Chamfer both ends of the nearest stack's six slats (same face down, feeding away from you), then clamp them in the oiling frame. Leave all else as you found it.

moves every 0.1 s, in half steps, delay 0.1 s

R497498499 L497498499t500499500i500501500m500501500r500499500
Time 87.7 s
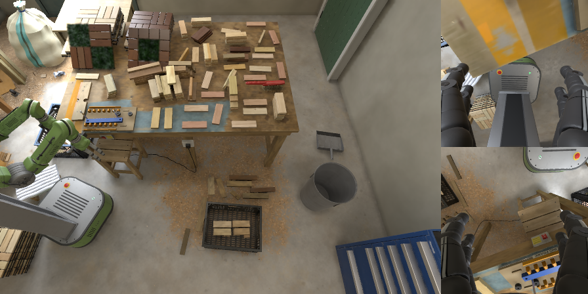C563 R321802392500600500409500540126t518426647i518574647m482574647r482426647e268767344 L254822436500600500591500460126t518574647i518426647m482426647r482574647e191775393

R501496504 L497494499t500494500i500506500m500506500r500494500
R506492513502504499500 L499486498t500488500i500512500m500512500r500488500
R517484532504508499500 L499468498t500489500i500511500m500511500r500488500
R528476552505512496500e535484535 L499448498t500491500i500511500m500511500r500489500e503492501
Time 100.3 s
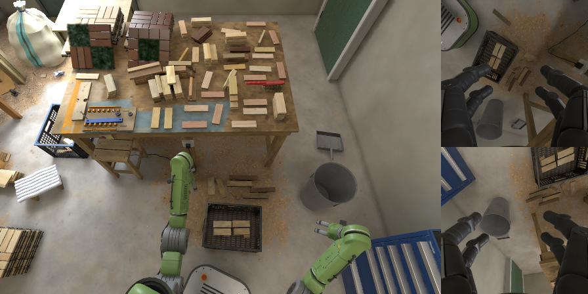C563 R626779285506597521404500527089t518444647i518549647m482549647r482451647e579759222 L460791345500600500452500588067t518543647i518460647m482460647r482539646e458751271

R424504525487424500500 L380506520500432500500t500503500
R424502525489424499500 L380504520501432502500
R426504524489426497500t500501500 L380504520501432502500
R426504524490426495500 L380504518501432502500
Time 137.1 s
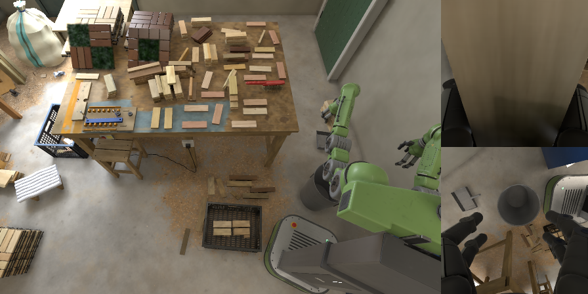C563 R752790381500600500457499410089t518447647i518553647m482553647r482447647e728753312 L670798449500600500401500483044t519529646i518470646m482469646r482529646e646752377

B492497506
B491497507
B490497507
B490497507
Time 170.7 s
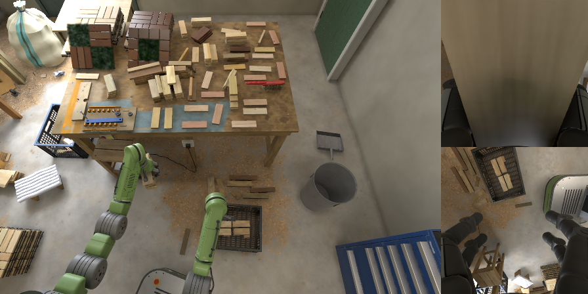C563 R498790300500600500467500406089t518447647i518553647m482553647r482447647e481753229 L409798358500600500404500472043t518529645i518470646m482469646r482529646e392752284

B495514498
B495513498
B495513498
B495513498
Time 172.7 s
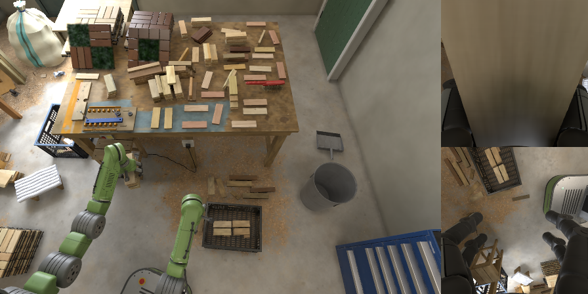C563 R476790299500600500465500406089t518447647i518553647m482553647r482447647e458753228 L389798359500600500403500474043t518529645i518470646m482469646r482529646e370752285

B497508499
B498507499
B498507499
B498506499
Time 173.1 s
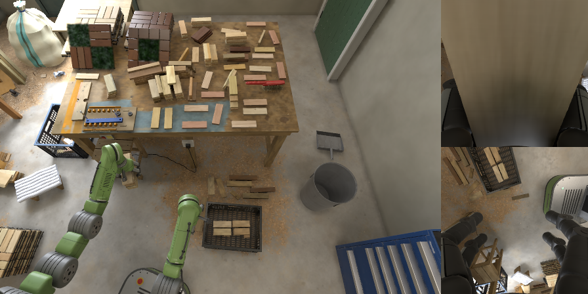C563 R473790299500600500464500407089t518447647i518553647m482553647r482447647e455753228 L386798359500600500403500475043t518529645i518470646m482469646r482529646e367752285

B498506499
B498505499
B498505499
B498505500
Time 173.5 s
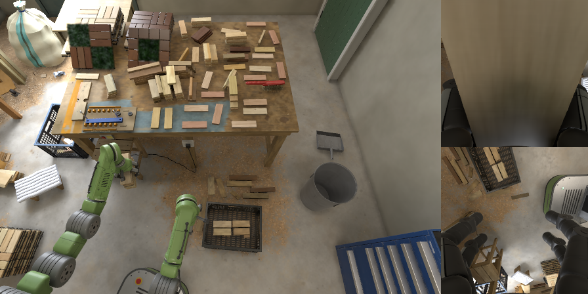C563 R471790299500600500464500407089t518447647i518553647m482553647r482447647e452753228 L384798359500600500403500475043t518529645i518470646m482469646r482529646e365752285

B499505500
B499504500
B499503499
B499503499
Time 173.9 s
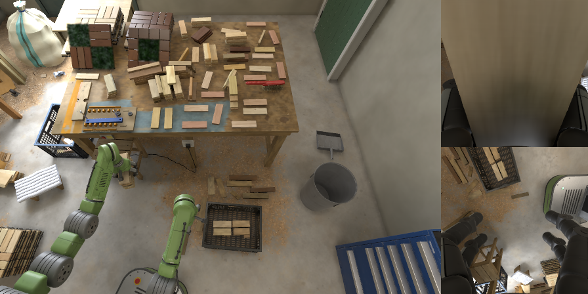C563 R469790299500600500464500407089t518447647i518553647m482553647r482447647e450753228 L382798359500600500403500475043t518529645i518470646m482469646r482529646e363752285

B499503499
hold
B499501500
B499501500
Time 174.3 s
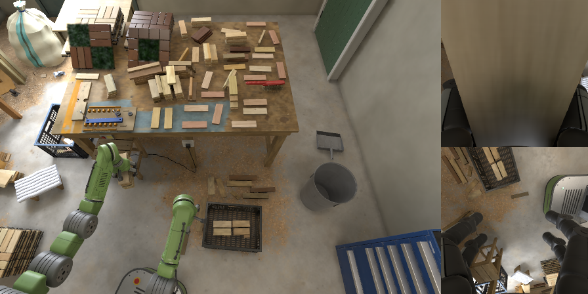C563 R468790298500600500464500407089t518447647i518553647m482553647r482447647e449753228 L381798359500600500403500475043t518529645i518470646m482469646r482529646e362752285

hold
hold
hold
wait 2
B501501500
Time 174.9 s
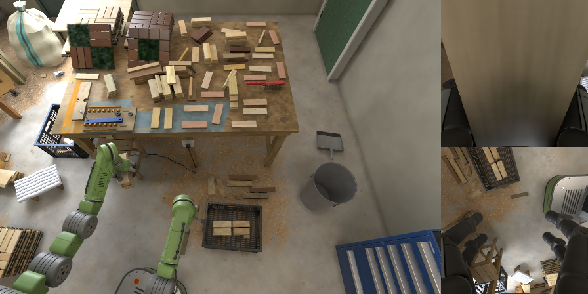C563 R468790298500600500464500407089t518447647i518553647m482553647r482447647e449753228 L381798359500600500403500475043t518529645i518470646m482469646r482529646e362752285

B501502500
B502504500
B503505499
B504506499
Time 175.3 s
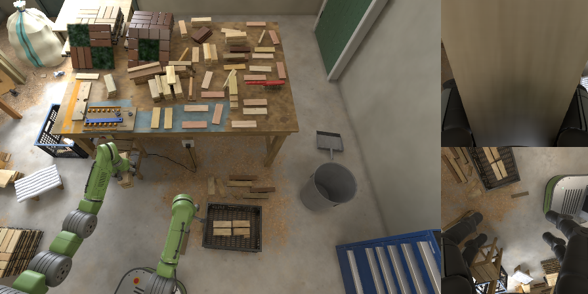C563 R467790299500600500464500407089t518447647i518553647m482553647r482447647e448753229 L380798360500600500403500475043t518529645i518470646m482469646r482529646e361752287

B504507499
B504508499
B505509499
B505509499
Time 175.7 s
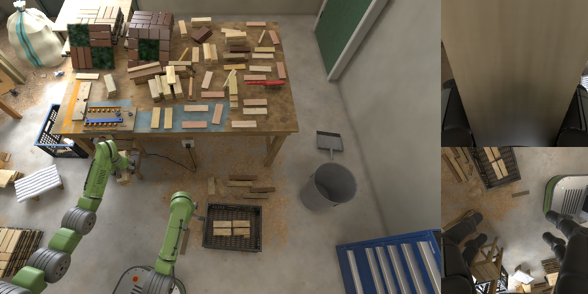C563 R466790302500600500464500407089t518447647i518553647m482553647r482447647e447753231 L379798362500600500403500475043t518529645i518470646m482469646r482529646e360752289

B505510499
B505510499
B505509499
B505509499
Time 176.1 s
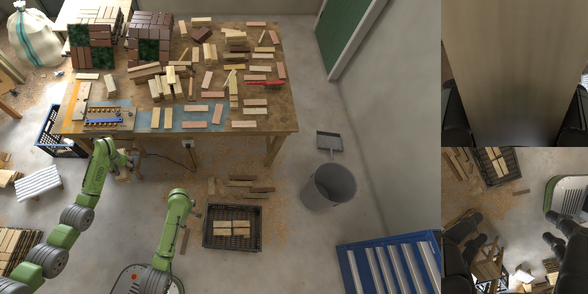C563 R463790305500600500463500407089t518447647i518553647m482553647r482447647e443753235 L376798366500600500403500476043t518529645i518470646m482469646r482529646e356752293

B505508499
B504508499
B504506500
B503506500
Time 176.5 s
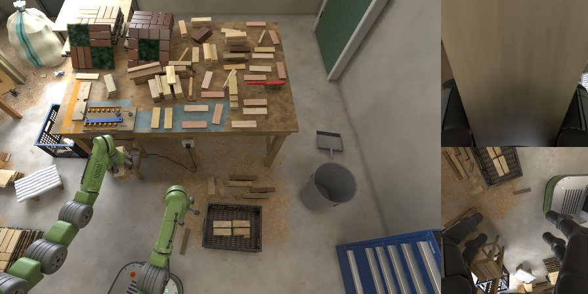C563 R461790308500600500463500407089t518447647i518553647m482553647r482447647e441753237 L374798369500600500403500476043t518529645i518470646m482469646r482529646e355752295

B503504500
B501503499
hold
B500501500
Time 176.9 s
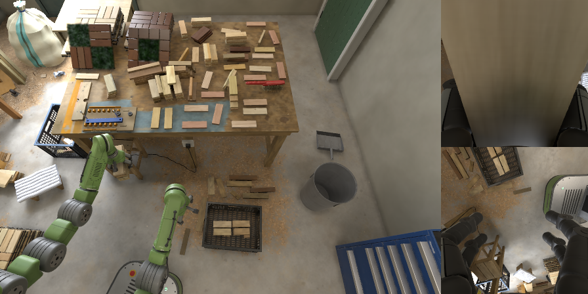C563 R460790309500600500463500407089t518447647i518553647m482553647r482447647e440753238 L373798370500600500403500476043t518529645i518470646m482469646r482529646e354752297

B501501500
B502503500
B503504500
B503505500
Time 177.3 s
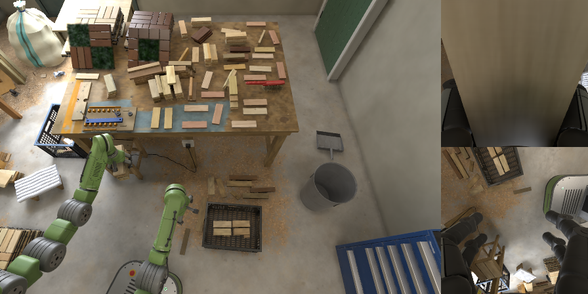C563 R459790309500600500463500407089t518447647i518553647m482553647r482447647e440753239 L373798371500600500403500476043t518529645i518470646m482469646r482529646e353752297

B503506499
B504508499
B505509499
B505509499
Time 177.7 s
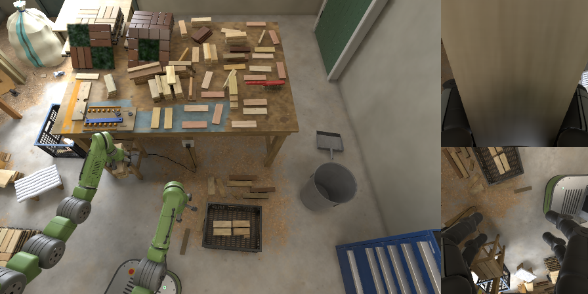C563 R458790312500600500463500407089t518447647i518553647m482553647r482447647e438753241 L371798373500600500403500476043t518529645i518470646m482469646r482529646e352752300

B505509499
B505509499
B505509499
B505509499
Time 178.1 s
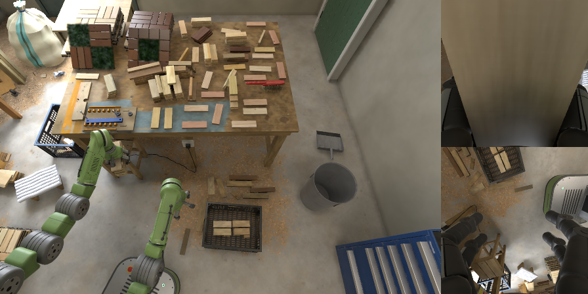C563 R455790315500600500463500407089t518447647i518553647m482553647r482447647e435753244 L369798377500600500403500477043t518529645i518470646m482469646r482529646e349752303

B505509499
B505509499
B505508499
B504507499
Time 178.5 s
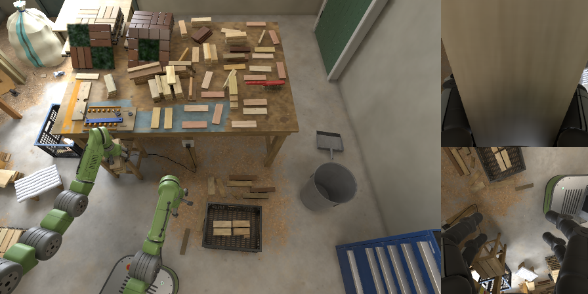C563 R453790318500600500462500407089t518447647i518553647m482553647r482447647e432753248 L367798380500600500403500477043t518529645i518470646m482469646r482529646e346752307

B503505500
B502504500
B502503500
hold
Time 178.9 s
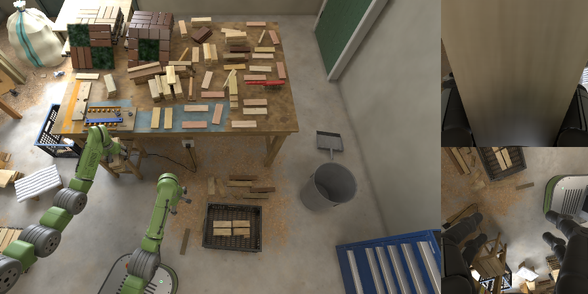C563 R451790320500600500462500407089t518447647i518553647m482553647r482447647e431753249 L366798382500600500403500477043t518529645i518470646m482469646r482529646e345752309

hold
B500501500
B501503499
B502504499
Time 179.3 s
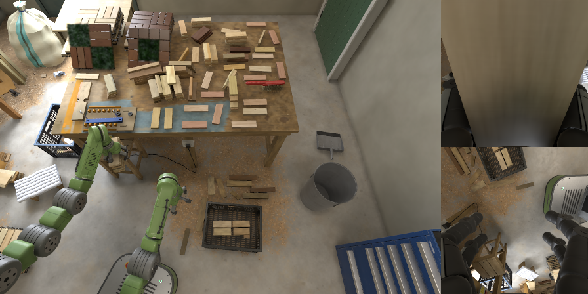C563 R451790320500600500462500407089t518447647i518553647m482553647r482447647e430753250 L365798382500600500403500477043t518529645i518470646m482469646r482529646e345752309

B503505499
B504506500
B504508500
B505508499
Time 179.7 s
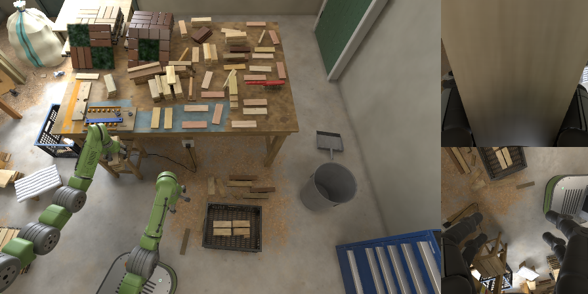C563 R450790322500600500462500408089t518447647i518553647m482553647r482447647e429753252 L364798384500600500403500477043t518529645i518470646m482469646r482529646e344752311

B505509499
B505509499
B505509499
B505509499
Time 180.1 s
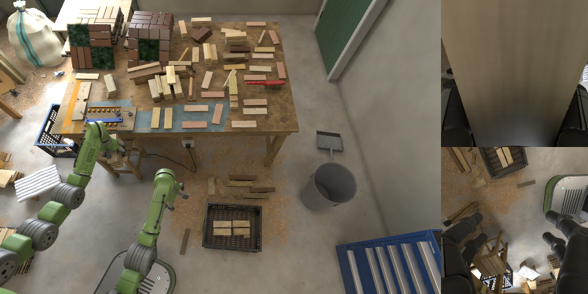C563 R447790325500600500462500408089t518447647i518553647m482553647r482447647e427753255 L362798388500600500403500477043t518529645i518470646m482469646r482529646e341752314

B505509499
B505509499
B505508499
B504508499
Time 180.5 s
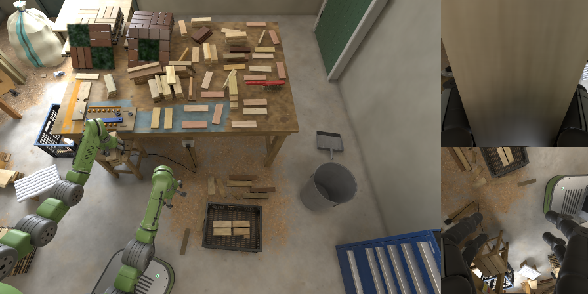C563 R445790328500600500461500408089t518447647i518553647m482553647r482447647e424753258 L360798391500600500403500478043t518529645i518470646m482469646r482529646e339752318

B504507499
B503506500
B502504500
B501502500
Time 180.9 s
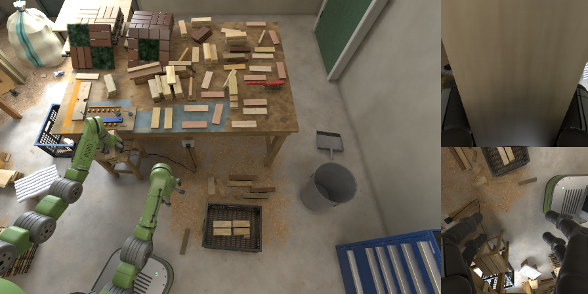C563 R443790331500600500461500408089t518447647i518553647m482553647r482447647e422753261 L358798394500600500402500478043t518529645i518470646m482469646r482529646e337752321

hold
B501501500
hold
B502503499
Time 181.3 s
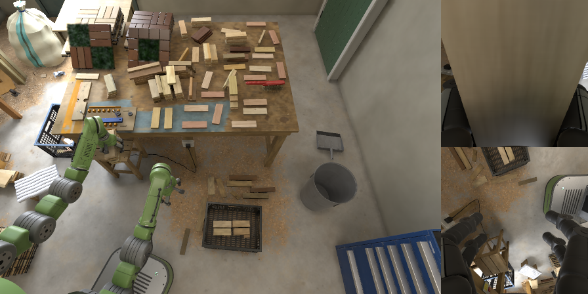C563 R443790331500600500461500408089t518447647i518553647m482553647r482447647e422753261 L358798394500600500402500478043t518529645i518470646m482469646r482529646e337752321

B502504499
B503506499
B504507500
B505508500
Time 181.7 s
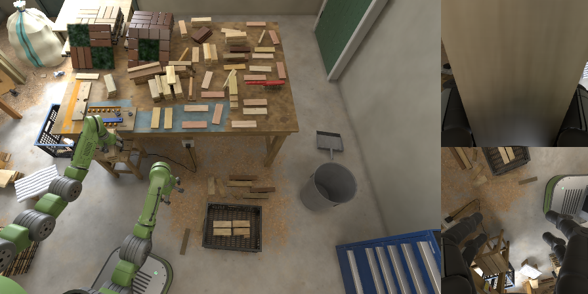C563 R442790332500600500461500408089t518447647i518553647m482553647r482447647e421753262 L357798395500600500402500478043t518529645i518470646m482469646r482529646e336752322

B505508499
B504509499
B505509499
B505509499
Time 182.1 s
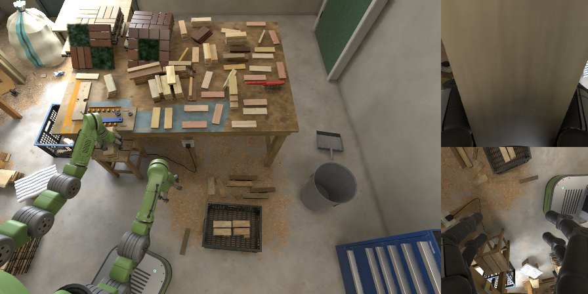C563 R440790335500600500461500408089t518447647i518553647m482553647r482447647e419753265 L355798399500600500402500478043t518529645i518470646m482469646r482529646e334752326

B505509499
B505510499
B505509499
B505508499
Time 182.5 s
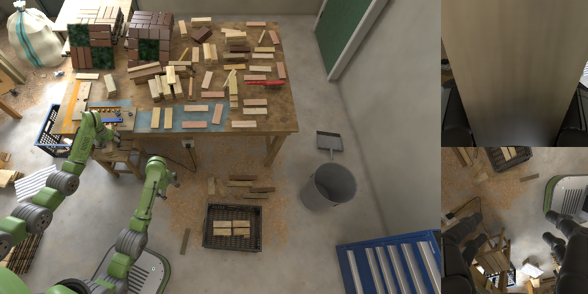C563 R437790339500600500461500408089t518447647i518553647m482553647r482447647e416753269 L352798403500600500402500479043t518529645i518470646m482469646r482529646e331752330

B504507499
B504507499
B503506500
B503504500
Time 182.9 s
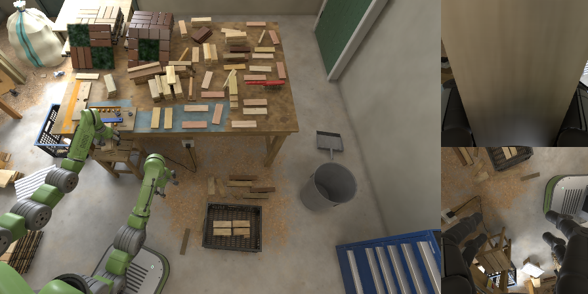C563 R436790341500600500460500408089t518447647i518553647m482553647r482447647e414753271 L351798405500600500402500479043t518529645i518470646m482469646r482529646e329752332

B502503500
hold
hold
B500501500
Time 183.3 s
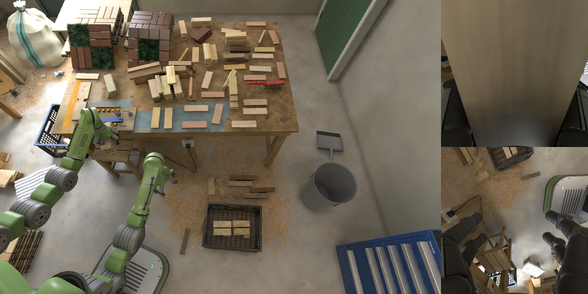C563 R435790342500600500460500408089t518447647i518553647m482553647r482447647e413753272 L350798406500600500402500479043t518529645i518470646m482469646r482529646e328752333

B501502499
B502504499
B503505499
B504507500
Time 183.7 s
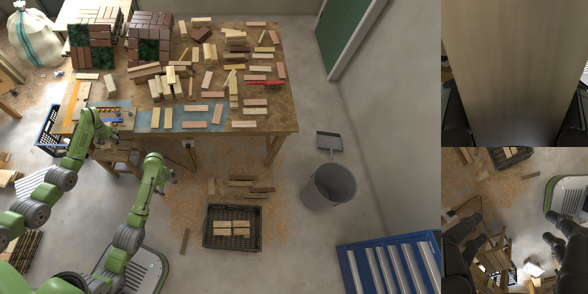C563 R435790343500600500460500408089t518447647i518553647m482553647r482447647e413753273 L350798407500600500402500479043t518529645i518470646m482469646r482529646e328752334

B505508500
B505509499
B505509499
B505509499
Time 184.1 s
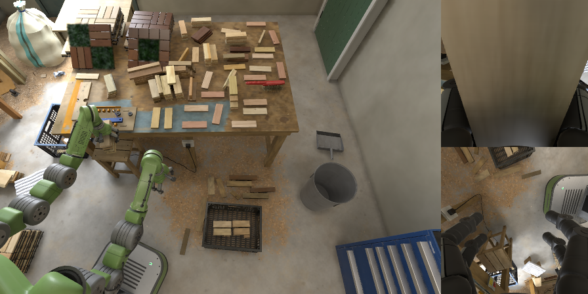C563 R432790346500600500460500408089t518447647i518553647m482553647r482447647e410753276 L348798410500600500402500479043t518529645i518470646m482469646r482529646e325752338

B505509499
B505509499
B505509499
B505509499
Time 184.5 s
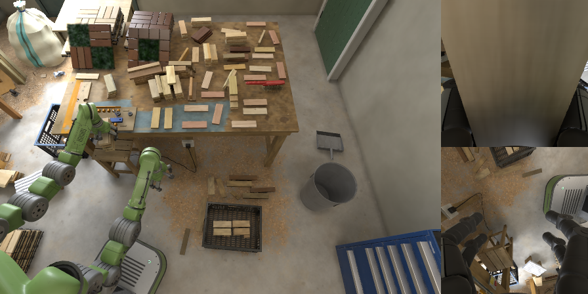C563 R430790349500600500460500408089t518447647i518553647m482553647r482447647e408753279 L346798413500600500402500479043t518529645i518470646m482469646r482529646e324752340

B505508499
B504507499
B503506499
B503506499
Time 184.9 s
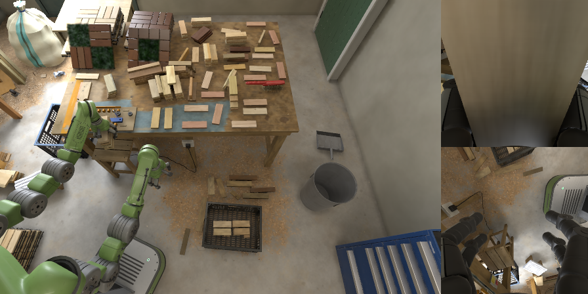C563 R428790352500600500460500409089t518447647i518553647m482553647r482447647e406753282 L344798416500600500402500480043t518529645i518470646m482469646r482529646e322752344

B502504500
B502503500
hold
hold
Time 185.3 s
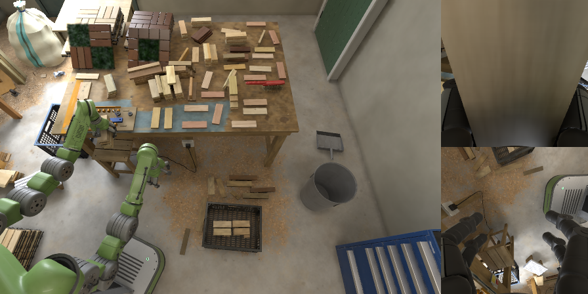C563 R427790353500600500459500409089t518447647i518553647m482553647r482447647e405753283 L343798418500600500402500480043t518529645i518470646m482469646r482529646e321752345

B500501500
B501503500
B502505500
B504506499
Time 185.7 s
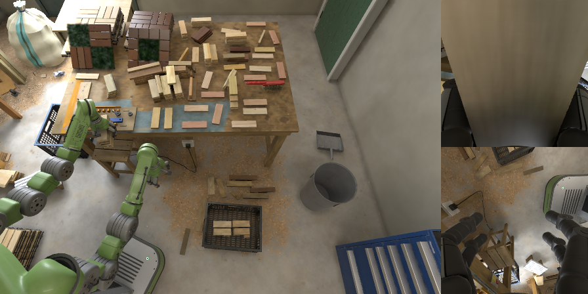C563 R427790354500600500459500409089t518447647i518553647m482553647r482447647e404753284 L343798418500600500402500480043t518529645i518470646m482469646r482529646e320752346

B504507499
B505507499
Li499537486m499539483r499465486 B505508499
B505509499
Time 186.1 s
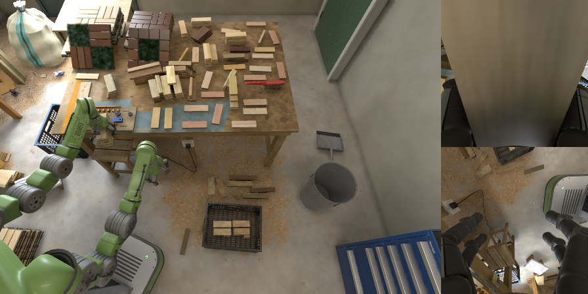C563 R425790356500600500459500409089t518447647i518553647m482553647r482447647e402753286 L341798421500600500402500480043t518529645i518470646m482469646r482529646e318752348

B505510499
B505509499
B505509499
B505509499
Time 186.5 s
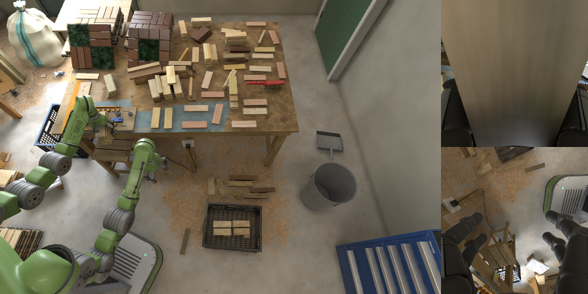C563 R423790359500600500459500409089t518447647i518553647m482553647r482447647e400753290 L339798424500600500402500480043t518529645i518470646m482469646r482529646e316752352

B505509499
B505508499
B504507500
B503506500
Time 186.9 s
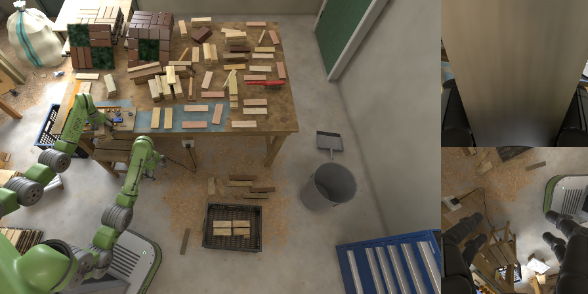C563 R421790363500600500459500409089t518447647i518553647m482553647r482447647e398753293 L337798428500600500402500481043t518529645i518470646m482469646r482529646e314752355

B502505500
B502504499
Li499537486m499539483r499465486
Li499537486m499539483r499465486
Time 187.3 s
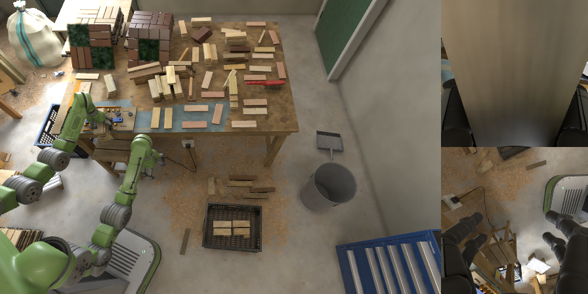C563 R419790364500600500459500409089t518447647i518553647m482553647r482447647e396753295 L336798429500600500402500481043t518529645i518470646m482469646r482529646e313752357

Li499537486m499539483r499465486 B501501500
Li499537486m499539483r499465486
Li499537486m499539483r499465486 B502503500
Li499537486m499539483r499465486 B502505500
